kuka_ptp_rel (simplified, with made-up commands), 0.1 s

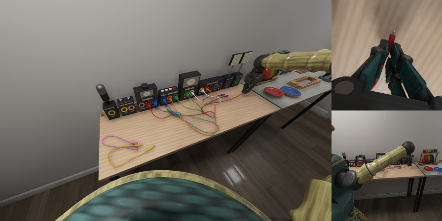R joints 124 43 29 72 -62 -61 70, 891 -563 907, 12 -13 -98, -85 -52 -3, 8. Torso joints 564. Base. Head 5 46. Camera 131 6 1414, 70 6 -72, 8 -100 0

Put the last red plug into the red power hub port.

PTP_REL {A1 1.97, A2 1.50, A3 0.91, A4 2.12, A5 0.47, A6 0.89, A7 -2.95}
GRIP(0.3)
